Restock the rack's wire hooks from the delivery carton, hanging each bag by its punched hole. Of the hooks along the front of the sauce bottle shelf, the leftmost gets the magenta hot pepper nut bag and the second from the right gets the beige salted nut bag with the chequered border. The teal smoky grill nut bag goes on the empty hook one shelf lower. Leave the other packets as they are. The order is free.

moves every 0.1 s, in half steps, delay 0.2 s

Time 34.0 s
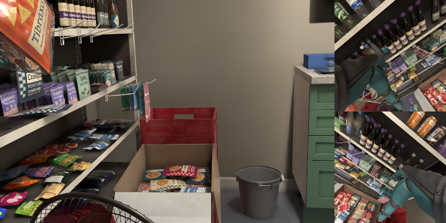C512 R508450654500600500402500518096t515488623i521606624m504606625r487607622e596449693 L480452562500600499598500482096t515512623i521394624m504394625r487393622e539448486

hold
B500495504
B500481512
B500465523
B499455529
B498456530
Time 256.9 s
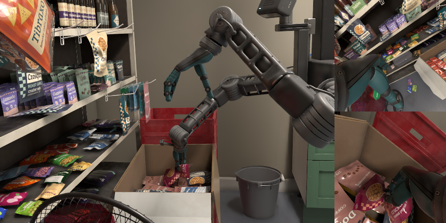C512 R504665691500600500508500600002t515527624i522543623m505546625r487547621e573568696 L512544511500600500600500492096t515512623i521394624m504394625r487393622e583552455

hold
hold
hold
hold
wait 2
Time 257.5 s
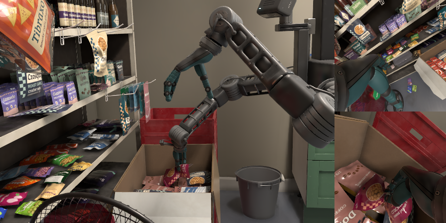C512 R504665691500600500508500600002t514528624i522543623m505546625r487547621e573568696 L512544511500600500600500492096t515512623i521394624m504394625r487393622e583552455

hold
hold
hold
hold
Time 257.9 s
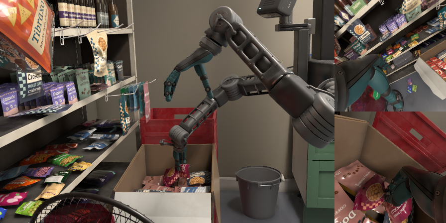C512 R504665691500600500508500600002t514528624i522543623m505546625r487547621e573568696 L512544511500600500600500492096t515512623i521394624m504394625r487393622e583552455

hold
hold
hold
hold
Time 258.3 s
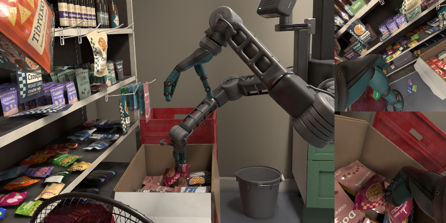C512 R504665691500600500508500600002t513528624i522543623m505546625r487547621e573568696 L512544511500600500600500492096t515512623i521394624m504394625r487393622e583552455

hold
hold
hold
hold
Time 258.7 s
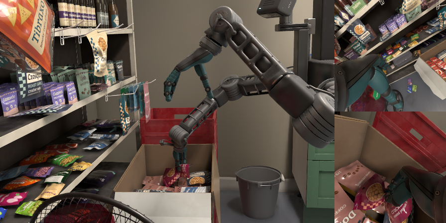C512 R504665691500600500508500600002t513528624i522543623m505546625r487547621e573568696 L512544511500600500600500492096t515512623i521394624m504394625r487393622e583552455

hold
hold
hold
R498498501
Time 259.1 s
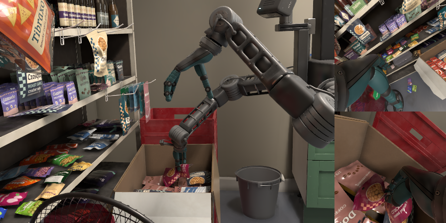C512 R504665691500600500508500600002t513528624i522543623m505546625r487547621e573568696 L512544511500600500600500492096t515512623i521394624m504394625r487393622e583552455

R499492503
R499486503
R498482504
R499482505
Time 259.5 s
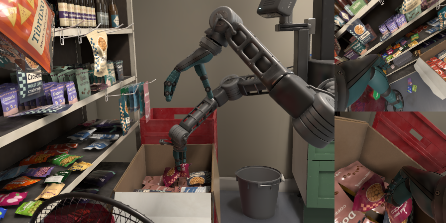C512 R504663691500600500508500600002t513528624i522543623m505546625r487547621e573567696 L512544511500600500600500492096t515512623i521394624m504394625r487393622e583552455

R500482504
R500484504
R499490503
hold
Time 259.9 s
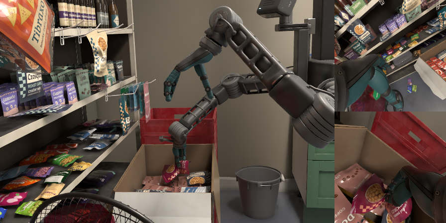C512 R504660692500600500508500600002t512528624i522542623m505547625r487547621e574565698 L512544511500600500600500492096t515512623i521394624m504394625r487393622e583552455

hold
hold
hold
hold
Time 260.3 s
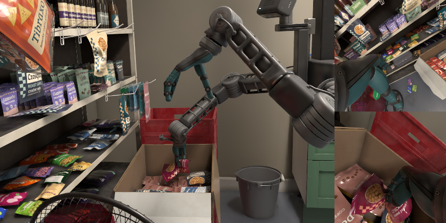C512 R504659692500600500508500600001t512528624i522542623m505547625r487547621e574565698 L512544511500600500600500492096t515512623i521394624m504394625r487393622e583552455

hold
hold
hold
hold
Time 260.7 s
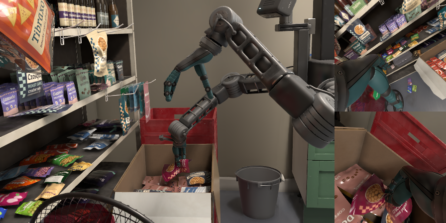C512 R503659692500600500508500600001t512528624i522542623m505547625r487547621e574565698 L512544511500600500600500492096t515512623i521394624m504394625r487393622e583552455

hold
hold
hold
hold
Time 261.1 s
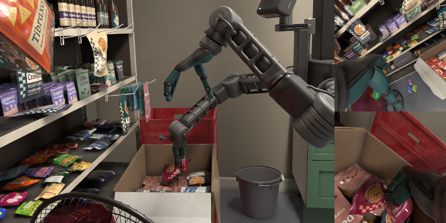C512 R503659692500600500508500600001t513528624i522542623m505546625r487547621e574565698 L512544511500600500600500492096t515512623i521394624m504394625r487393622e583552455

hold
hold
hold
hold
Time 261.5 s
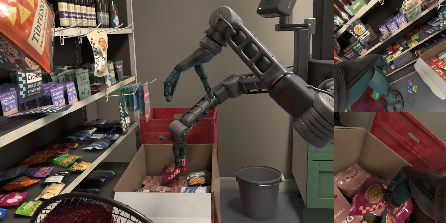C512 R503659692500600500508500600001t513528624i522543623m505546625r487547621e574565698 L512544511500600500600500492096t515512623i521394624m504394625r487393622e583552455

hold
hold
R500490500e497486499
R500480500e499484503
R500472500
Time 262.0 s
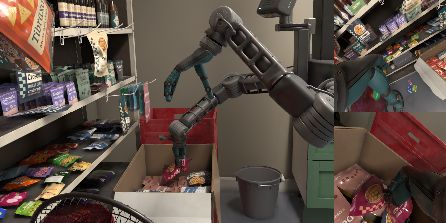C512 R504659692500600500508500600001t513528624i522543623m505546625r487547621e574564698 L512544511500600500600500492096t515512623i521394624m504394625r487393622e583552455

R501472502
R500472500
R500472500
R499474498
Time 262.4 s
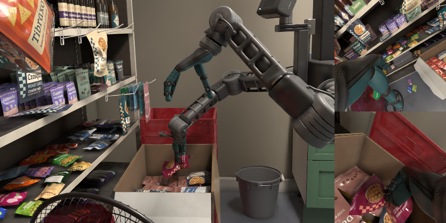C512 R504654692500600500508500600001t513528624i522543623m505546625r487547621e575561699 L512544511500600500600500492096t515512623i521394624m504394625r487393622e582552456

R500476500
R500484500
hold
hold
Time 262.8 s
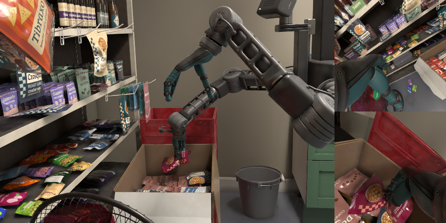C512 R504648692499600500508500600002t514528624i522543623m505546625r487547621e576559700 L512544511500600500600500492096t515512623i521394624m504394625r487393622e582552456

hold
hold
hold
hold
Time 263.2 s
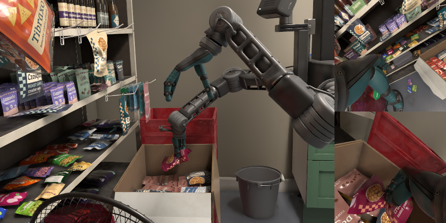C512 R504648692500600500508500600002t514528624i522543623m505546625r487547621e576559700 L512544511500600500600500492096t515512623i521394624m504394625r487393622e582552456

hold
hold
hold
hold
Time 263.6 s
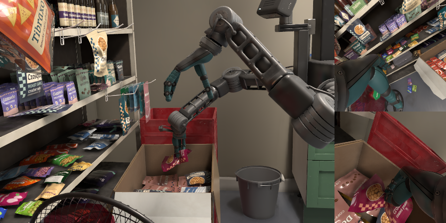C512 R504648692500600500508500600002t515528624i522543623m505546625r487547621e576559700 L512544511500600500600500492096t515512623i521394624m504394625r487393622e582552456

hold
hold
hold
hold
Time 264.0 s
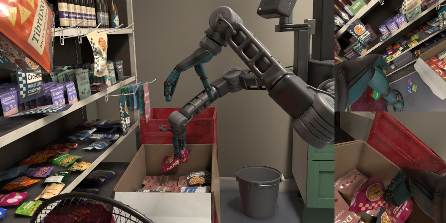C512 R504648692500600500508500600002t515528624i522543623m505546625r487547621e576559700 L512544511500600500600500492096t515512623i521394624m504394625r487393622e582552456

hold
hold
hold
hold
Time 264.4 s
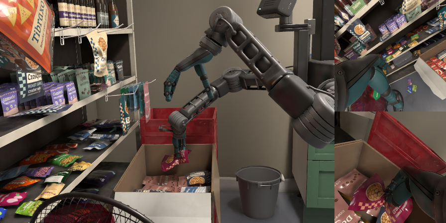C512 R504648692500600500508500600002t514528624i522543623m505546625r487547621e576559700 L512544511500600500600500492096t515512623i521394624m504394625r487393622e582552456

hold
hold
R502478496
R504456491
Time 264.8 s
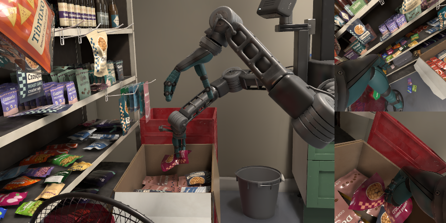C512 R504648692500600500508500600002t515528624i522543623m505546625r487547621e576559700 L512544511500600500600500492096t515512623i521394624m504394625r487393622e582552456

R504436484499500503500
R506426478499498505500
R505418469498498513500
R506416462497498518500
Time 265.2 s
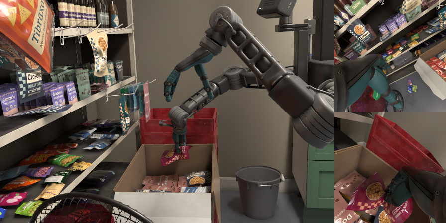C512 R504638689498600500508501600002t515528624i522543623m505546625r487547621e578553703 L512544511500600500600500492096t515512623i521394624m504394625r487393622e583552456

R506416455495496524500
R504418451494496529500
R503420450495496531500e526468517
R503420450494496529500
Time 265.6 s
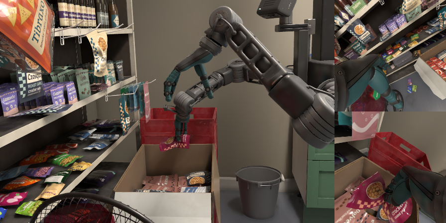C512 R505620681483598497505504600002t516527624i522543623m505546625r487547621e584546708 L512544511500600500600500492096t515512623i521394624m504394625r487393622e583552456

R503420450494496529500
R503420450494496529500
R502420451494496529500
R501422449494496529500
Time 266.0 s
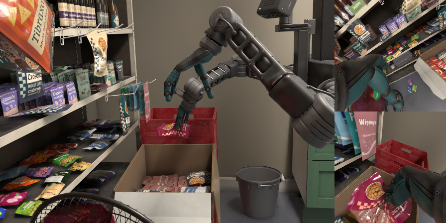C512 R505602669461592491500509600002t515528624i522543623m505546625r487547621e588541710 L512544511500600500600500492096t515512623i521394624m504394625r487393622e583552455

R498426444495496528500
R494426441494496526500
R492430438494496522500e485472478
R489430437495496519500e481466472
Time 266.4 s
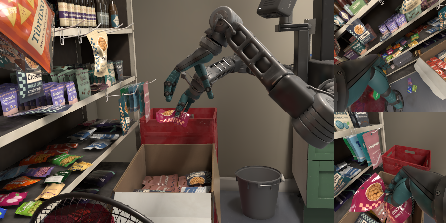C512 R504585658443581487495513599002t515528624i523544623m505546625r487547621e588537708 L512544511500600500600500492096t515512623i521394624m504394625r487393622e583552455

R489430437497496518500
R489430437498498520500
R489432437496498521500
R489430437496496521500
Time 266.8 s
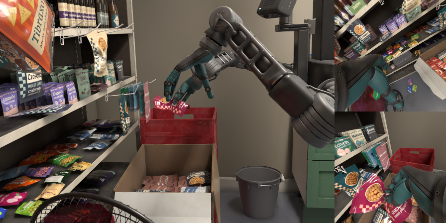C512 R501569644432571482490515598002t514528624i523544623m505546625r487547621e583530702 L512544511500600500600500492096t515512623i521394624m504394625r487393622e583552455

R489430437495496519500
R488432435495498519500
R488432435496498521500
R489432437498496520500
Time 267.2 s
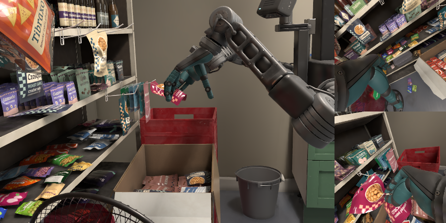C512 R498554630423560479486516598002t514528624i522543623m505546625r487547621e579524693 L512544511500600500600500492096t515512623i521394624m504394625r487393622e583552455

R489432437498496520500e488468451
R487430438495498519500e489466449
R486428439496498516500
R487428441496498514500
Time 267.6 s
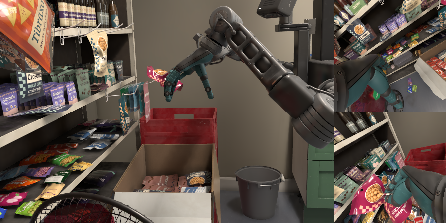C512 R495539616415547476481516597002t513528624i522543623m505546625r487547621e576518683 L512544511500600500600500492096t515512623i521394624m504394625r487393622e582552456

R487432445499498510500
R486432452498498508500
R488438459500498507500
R489448465499498505500
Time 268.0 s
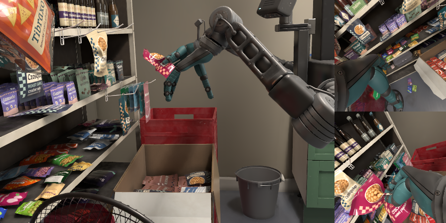C512 R492523604412539474479517596002t513528624i522543623m505547625r487547621e574512671 L512544511500600499600500492096t515512623i521394624m504394625r487393622e583552455

R492456470499500505500
R493464476
R495480487
R497494495
